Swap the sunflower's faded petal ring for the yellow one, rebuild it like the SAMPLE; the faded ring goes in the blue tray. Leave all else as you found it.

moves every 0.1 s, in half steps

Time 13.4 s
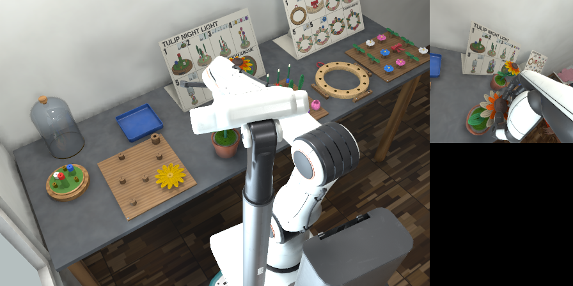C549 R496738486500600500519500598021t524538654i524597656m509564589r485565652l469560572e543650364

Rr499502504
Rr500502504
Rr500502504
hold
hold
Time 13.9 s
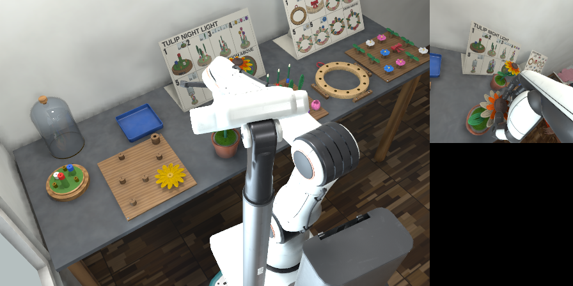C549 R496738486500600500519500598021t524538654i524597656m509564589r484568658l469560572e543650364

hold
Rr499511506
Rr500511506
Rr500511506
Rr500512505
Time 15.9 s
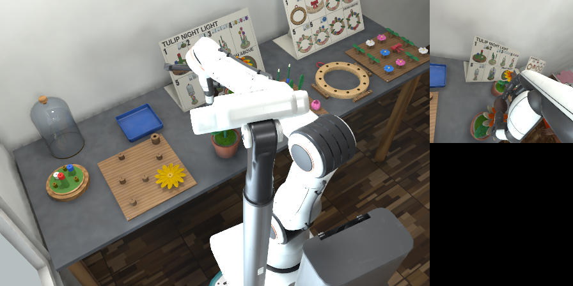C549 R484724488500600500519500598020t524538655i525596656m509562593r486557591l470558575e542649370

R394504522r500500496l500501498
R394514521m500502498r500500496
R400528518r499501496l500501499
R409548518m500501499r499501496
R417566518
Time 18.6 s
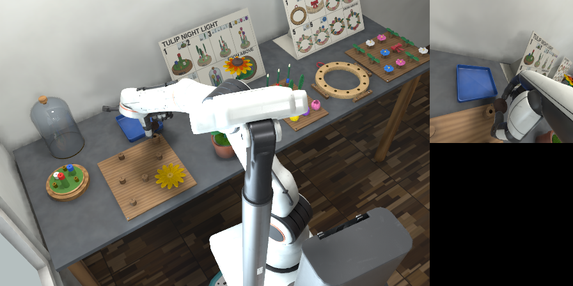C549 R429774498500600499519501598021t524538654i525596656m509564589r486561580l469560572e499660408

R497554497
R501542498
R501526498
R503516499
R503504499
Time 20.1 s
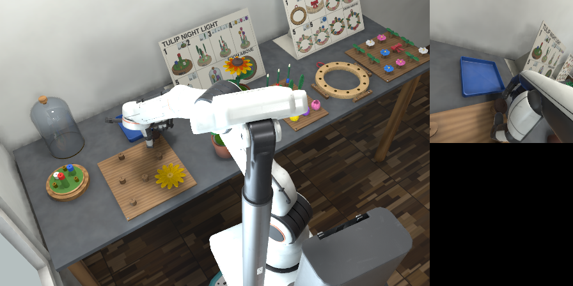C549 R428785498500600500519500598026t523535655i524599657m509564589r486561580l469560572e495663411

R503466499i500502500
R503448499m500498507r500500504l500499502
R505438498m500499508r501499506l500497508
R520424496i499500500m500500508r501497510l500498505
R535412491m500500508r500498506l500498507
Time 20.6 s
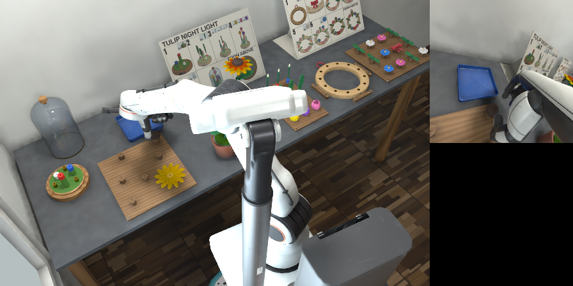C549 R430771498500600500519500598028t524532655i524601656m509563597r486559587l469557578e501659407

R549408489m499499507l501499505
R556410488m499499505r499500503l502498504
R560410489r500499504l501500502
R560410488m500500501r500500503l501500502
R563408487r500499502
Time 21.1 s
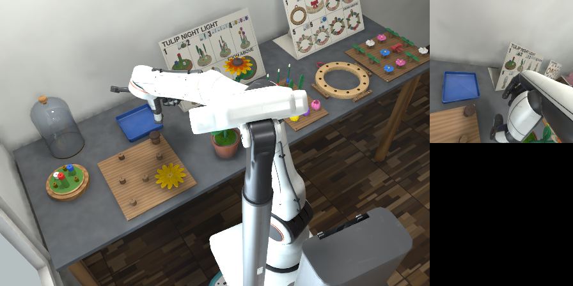C549 R444746495499600501519499598028t524532655i523601656m508562605r486558593l470556584e518651396

R563412487l500500501
R572420486
R582432484
R593448483
R600466482
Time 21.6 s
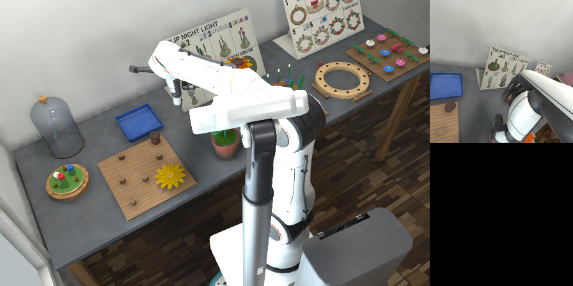C549 R464726491499600501519499598028t524532655i523601656m508562605r486557594l469555585e533648382

R606484479
R604496479
R599500481499502497500
R586500484
R564502489
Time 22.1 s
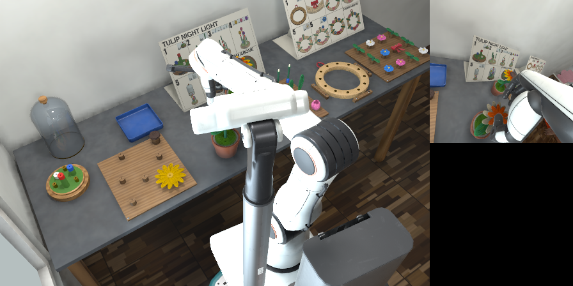C549 R490724486499600501519500598028t524532655i523601656m508562605r486557594l469555585e544650365

R541504492
R520504496
R507502499
hold
hold
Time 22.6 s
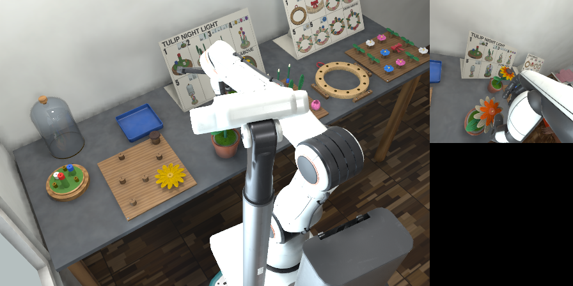C549 R496725485500600500519500598028t524532655i523601656m508562605r486557594l469555585e545651361

hold
hold
R500500500
R499500502
hold
R500500500
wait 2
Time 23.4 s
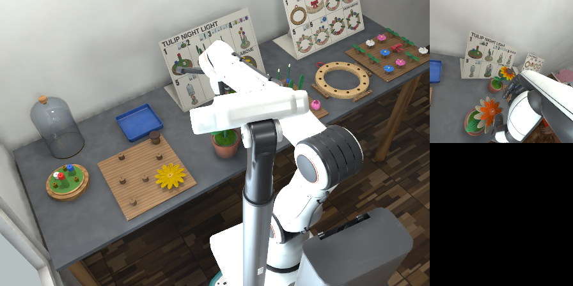C549 R495725485500600500519500598028t524532655i523601656m508562605r486557594l469555585e545651362

Rt500499502i500502503m500500502
Rt500492511i500512514m499501517
Rt501475521i504529521m498516546
Rt503461517i504538514m499558564
Rt500464507i508530504m501574550
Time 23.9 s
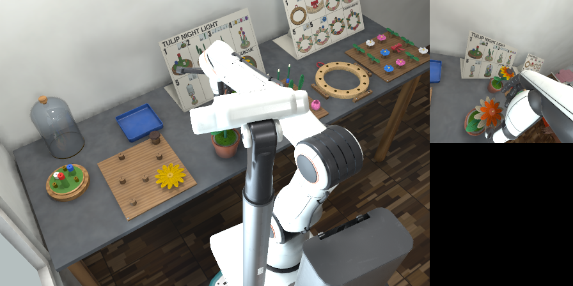C549 R495725485500600500519500598101t525498677i527640678m506601670r486557594l469555585e545651362

Rt497480500i508514500m502557520
Ri506504499m502529501
Rt498498499i502501500m501515499
hold
hold
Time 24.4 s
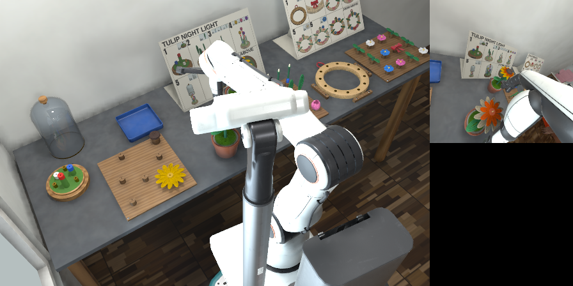C549 R495725485500600500519500598136t522484675i534649677m509649678r486557594l469555585e545651362

hold
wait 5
R500516500t500508502i500496501m500498500
R500532500t500511502i500493501m500493500
R500546500i500494500m500488500
R500548500t499505500i500495500m500495500
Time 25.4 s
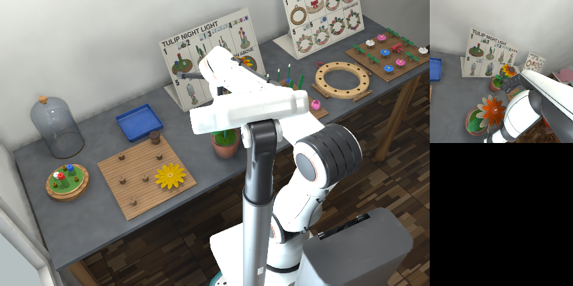C549 R495731486500600500519500598126t522494677i533641678m509641678r486557594l469555585e544650363

R500540500i500495500m500496500
R501524498500500500500t500506501i500496501m500497500r500500499l501500499
R501512498t501500500i500498500m500498500r500501500l501500500
Rt500499500m500499500r500501500
Rt500497499r500500501
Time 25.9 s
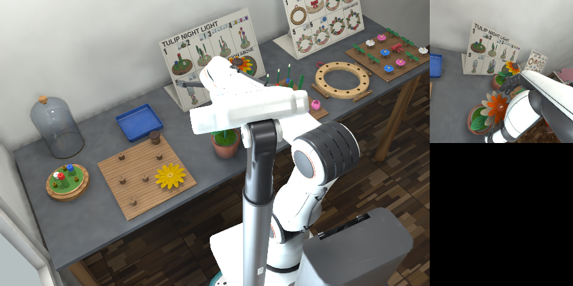C549 R495738485500600500519500598119t521497677i533636678m509637678r486557594l470555585e544650364

hold
Rt500502500i500498500m500497500
Rt500506500i500495500m500492500
Rm500495500
Rt500505500i500495500m500495500
Rt500505500i500495500m500496500
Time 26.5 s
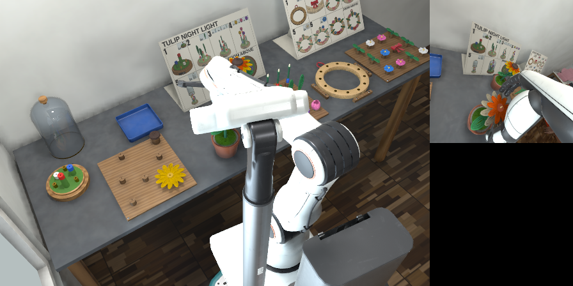C549 R495738485500600500519500598107t522502677i533631678m509630678r486557594l470555585e544650364

Rt500503500i500499500m500499500r500500499
Rt500508501i500498501m500498500r500500496l500500497
Rt500513501i500495501m500495500l501500496
R500498500r500500496
R500488500t500512500i500493500m500493499r500500496l501501496
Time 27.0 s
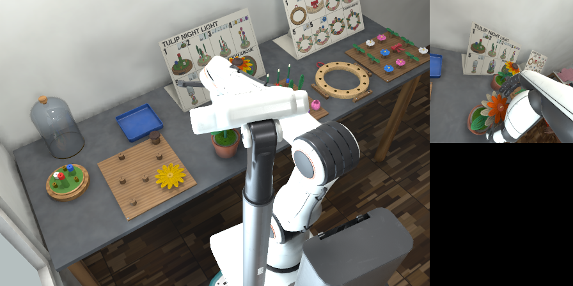C549 R495737485500600500519500598104t521505677i534630678m509629678r486557590l470556581e544650364

R502476501r500500496
R503468499r500501496l501501497
R501468498m500494500r500501496l500501497
R500466500
R497466501t501513501r499501496l500501497
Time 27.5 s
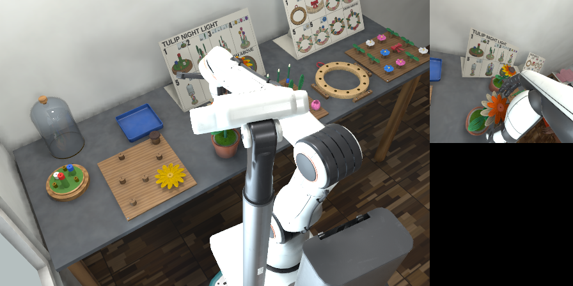C549 R495729485500600500519500598104t521504677i534630678m509629678r486558584l470557576e544651363

R483466508
R464468517r499501497l500501497
R439482528
R419496538i499494501r500502499l500501499
R407504541
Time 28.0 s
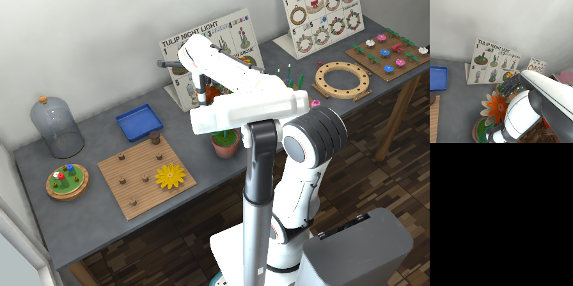C549 R480724492501600500519500598104t522504677i534630678m509629678r486559580l469559572e540649373

R406506543r500502499
R407512541
R409522542501500503500
R412536539501502503500
R417546537
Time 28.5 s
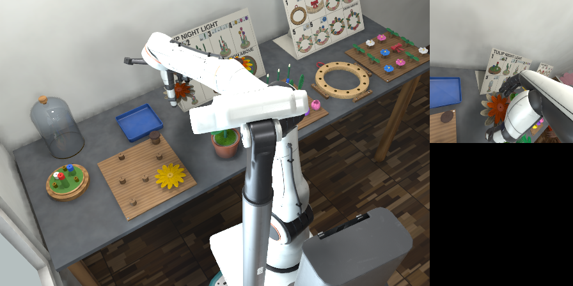C549 R455731503501600499521501598104t522504677i533630678m509629678r486561580l469559572e523650393

R423556535
R425564534
R428568533
R429566532
R429566532503502503500
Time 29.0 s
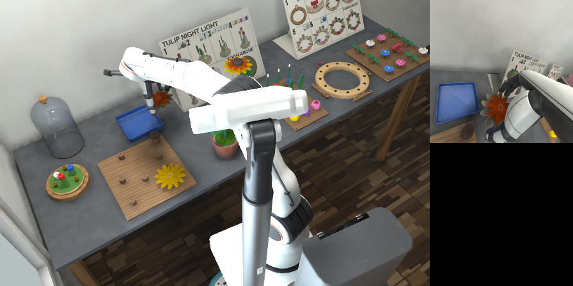C549 R434748512501600499521501598104t522504677i533630678m509629678r486561580l469559572e506657408

R431566532
R429566532
R431566532
R436560530
R444552527
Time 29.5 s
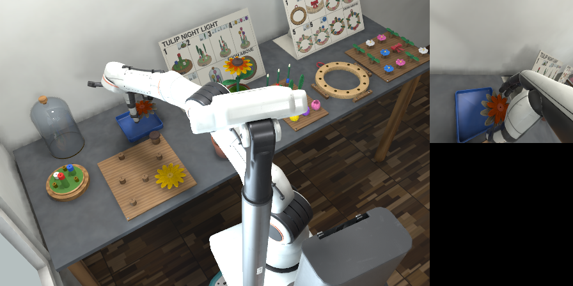C549 R415767521501600499522501598104t522504677i533630678m509629678r486561580l469559572e489672421

R459536519
R475522513
R490508507
hold
hold
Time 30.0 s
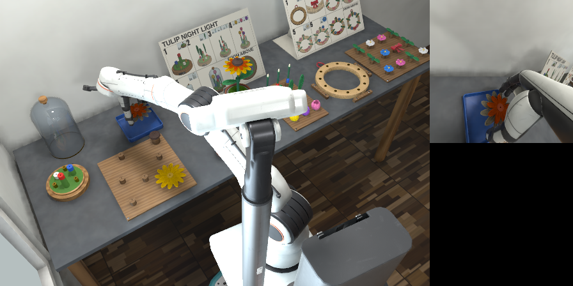C549 R409771523500600500521500598104t522504677i533630678m509629678r486561580l469559572e483679425

hold
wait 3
R504496500
hold
hold
hold
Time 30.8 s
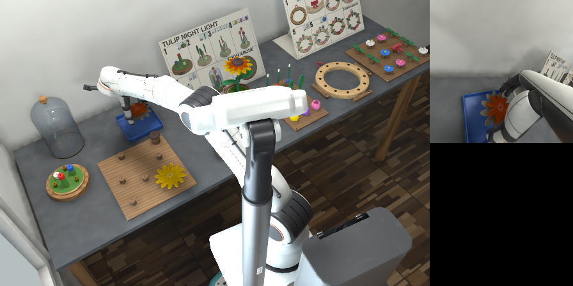C549 R410771523500600500521500598104t522504677i533630678m509629678r486561580l469559572e484678424

R499510497500502500500
R497524497
R495538498
R492544499
R495546498
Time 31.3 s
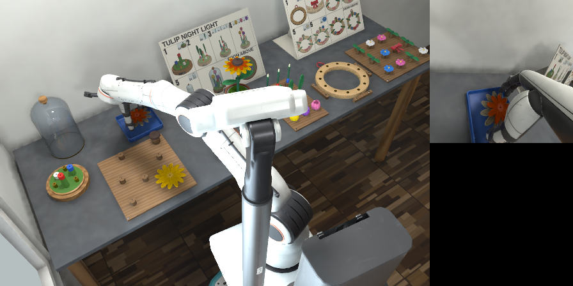C549 R408779523500600500522500597104t522504677i533630678m509629678r486561580l469559572e481682426

R499540497500502500500
R503530499
R503524499
R503516499
R503512499
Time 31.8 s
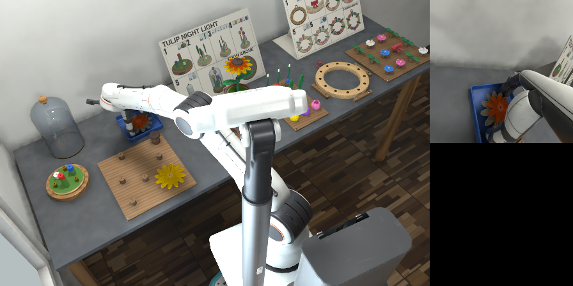C549 R408787523500600499523500597104t522504677i533630678m509629678r486561580l469559572e479685427

hold
hold
R503500499t501509500i500496500m500496500
R503498499t500503500i500499500m500499500
Rt500499500i500501500m500501500
Rt500499500i500501500
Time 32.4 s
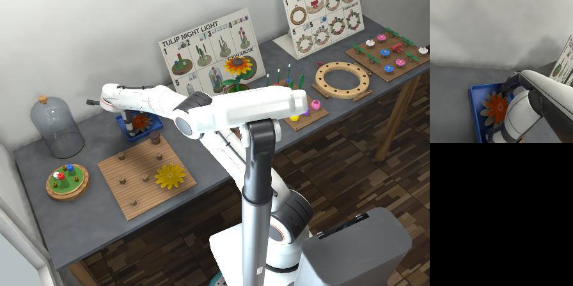C549 R408788523501600500523500597106t522503677i534631678m509629677r486561580l469559572e479685427

Rt500499500i500502500m500502500
R503496499t500498500i500503500m500503500
R503482499t500495500i500505500m500507500r500499502l500499502
R503466499i500503500m500507500r500496504l500500504
R501450498m500504500r500498508l500499505
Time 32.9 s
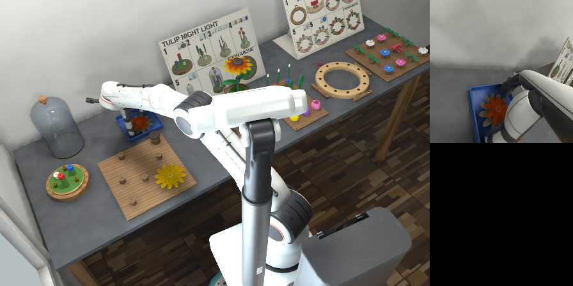C549 R408785523500600500523500597117t522497677i534636678m509636677r486559582l468559574e480684427

R502442496r500499506l501497507
R506436492t499500500m500499500r500500504l501497506
R513442480500498500500r500500503l501498504
R526462457r500500503l501500503
R538484434r500500503
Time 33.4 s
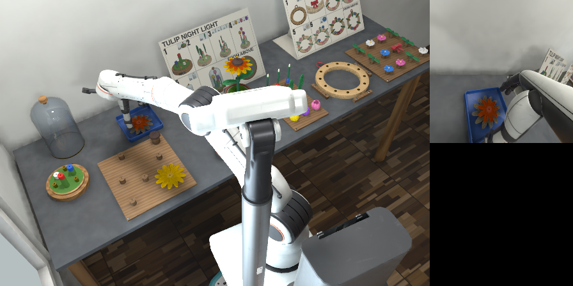C549 R410771518500600500522500597118t521497677i534636678m509636677r486557590l469556583e485675421

R548496418r500500503l501500502
R551496411r500500503
R552498409498498499500
R554500408
R553500407
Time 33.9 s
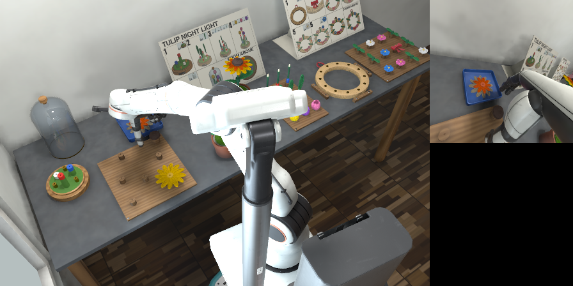C549 R424771495499600501521500598118t521497677i534636678m509636677r486557594l470555585e498660407

R552498409
R552498409499498497500
R554500408
R552500409
R552500409496500498500
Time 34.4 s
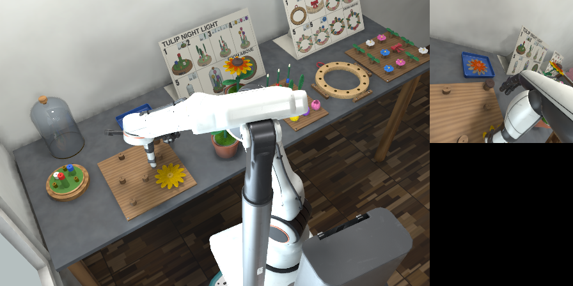C549 R438771470500600502520499598118t521497677i534636678m509636677r486557594l470555585e513651393

R548500417496498498500
R542500427
R530498448
R519498467
R509500484
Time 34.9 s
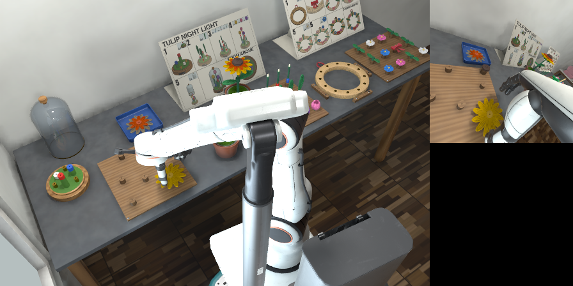C549 R447770453500600501519499598118t521497677i534636678m509636677r486557594l470555585e525649385

hold
hold
R502498501
R502500501
R496514498
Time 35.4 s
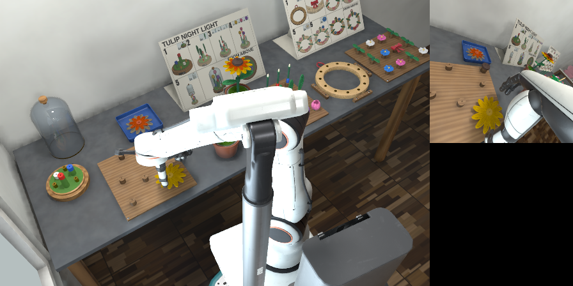C549 R447771452500600500520500598118t521497677i534636678m509636677r486557594l470555585e525649385

R492530499
R492544499
R494546499499498502500
R498538499
R502524501
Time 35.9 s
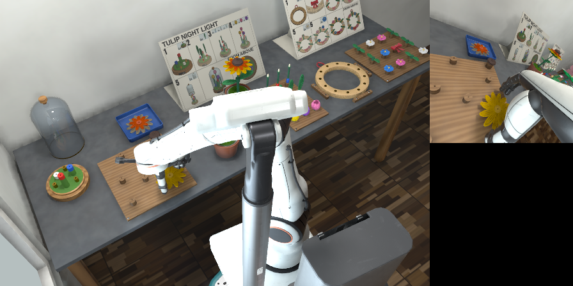C549 R445781452500600499519501598118t521497677i534636678m509636677r486557594l470555585e517650388

R503510499
R503502499
R503500499500500500500
hold
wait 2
R500498500
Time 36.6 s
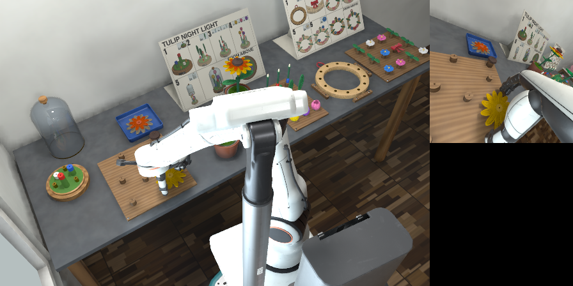C549 R445783452500600499519501598118t521497677i534636678m509636677r486557594l470555585e516650388

R499498502
hold
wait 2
Rt500505500i500496499m500494500
Ri500491499
Rt500505500i500495500m500494500
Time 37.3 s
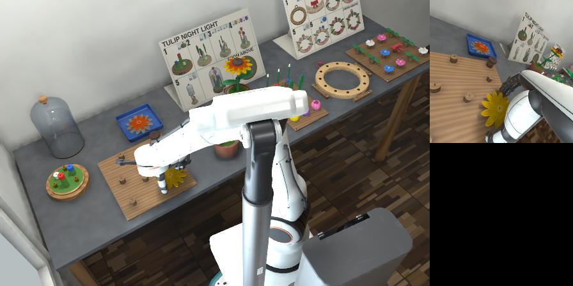C549 R445783452500600499519501598108t521501677i534630678m509631677r486557594l470555585e516650388

Rt500505500i500497500m500496500
Rt500503500i500496500m500499500
Rt500507501i500493501m500497501r500500497l500500497
Rt501512501i500492501m500495500r500500496l501500496
Rt501513501i499492501r500500496
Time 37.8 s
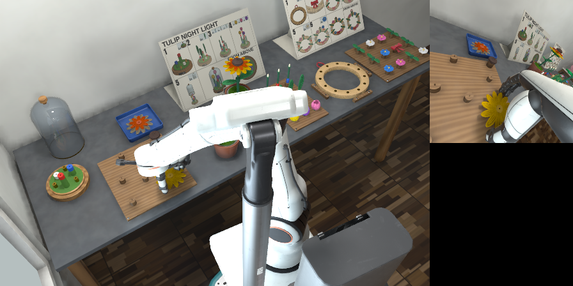C549 R445783452500600499519501598104t521503677i534628678m509628678r486557591l470556582e516650388

R503492499i499491500m500495499r500500496l501501496
R503480499t501513501m500495500r500500496
R503462499r500500496l500501497
R504444502r500501496l500501497
R510426507
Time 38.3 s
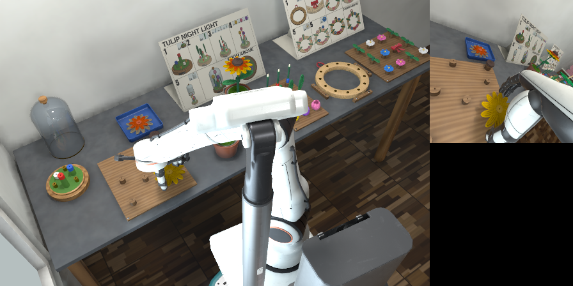C549 R445777452500600500519500598103t521503677i534627678m509627678r486557586l470557577e521649386

R520412513r499501496l500501497
R531406518
R538408523r499501497l500501497
R539406526
R539406526r500502499l500501499
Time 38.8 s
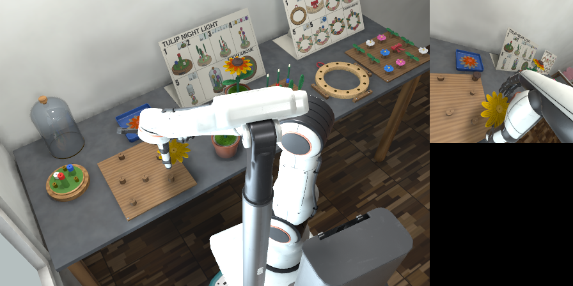C549 R453751457499600500519500598103t521503677i534627678m509627678r486559580l469559573e538648379

R540410524
R542412528r500502499
R552418535
R563434541
R573454548
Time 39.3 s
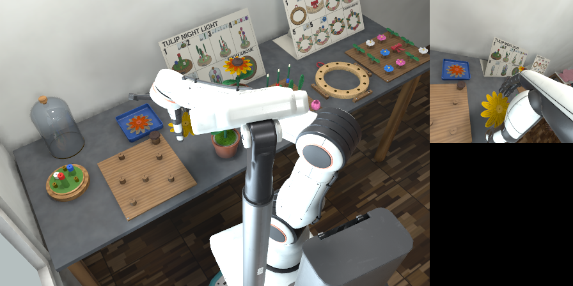C549 R466728466499600499518501598103t521503677i534627678m509627678r486561580l469559572e547650371

R581472554
R584486557
R586496558501502498500
R583502555
R573508548
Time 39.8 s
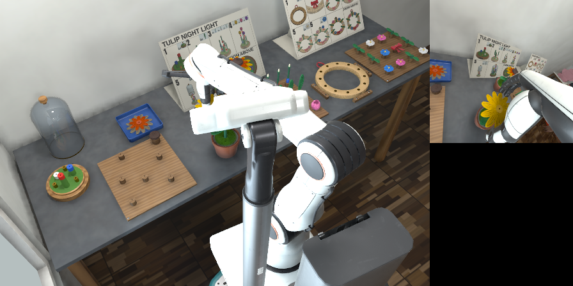C549 R488725481499600498519502598103t521503677i534627678m509627678r486561580l469559572e546650364

R552518535
R529526518
R511522505
R502512501
hold
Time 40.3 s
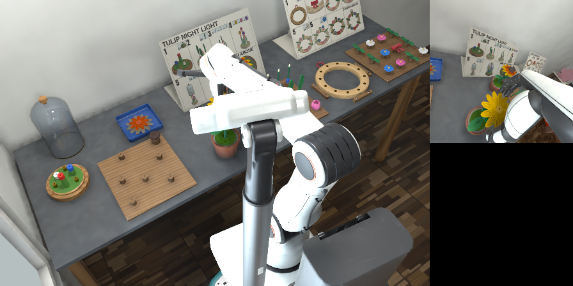C549 R495729486500600499519501598103t521503677i534627678m509627678r486561580l469559572e544650363

hold
hold
R502502501
R501506503
R499508502
